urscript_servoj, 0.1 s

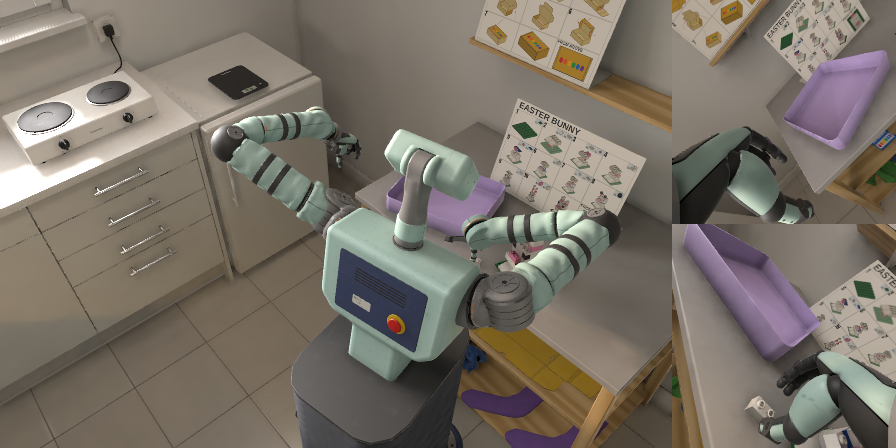R joints 102 40 -99 127 67 -88 133, 424 -9 49, 0 0 -100, 96 26 0, 38, tips 12 14 104, 18 64 105, 4 64 106. L joints 69 137 -66 131 123 -41 15, 381 420 212, 0 0 -100, -98 17 0, 33, tips 13 -8 104, 13 -71 105, 5 -37 62. Torso joints 177. Base. Camera -682 -473 1298, 53 48 -70, 64 -77 -5
servoj([1.7879, 0.7001, -1.7229, 2.2128, 1.1761, -1.5380, 2.3214]) # right
rq_move(136) # right
set_thumb([0.012, 0.014, 0.104]) # right
set_index([0.018, 0.064, 0.105]) # right
set_middle([0.004, 0.064, 0.106]) # right
servoj([1.2115, 2.3857, -1.1573, 2.2893, 2.1405, -0.7076, 0.2635]) # left
rq_move(149) # left
set_thumb([0.013, -0.008, 0.104]) # left
set_index([0.013, -0.071, 0.105]) # left
set_middle([0.005, -0.037, 0.062]) # left
set_torso([0.177])
set_base([0.000, 0.000, 0.0000])

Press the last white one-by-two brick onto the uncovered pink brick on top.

servoj([1.7743, 0.6947, -1.7284, 2.2064, 1.1596, -1.5372, 2.3232]) # right
rq_move(157) # right
set_thumb([0.013, 0.018, 0.104]) # right
set_index([0.018, 0.060, 0.105]) # right
set_middle([0.004, 0.060, 0.106]) # right
set_index([0.013, -0.070, 0.105]) # left
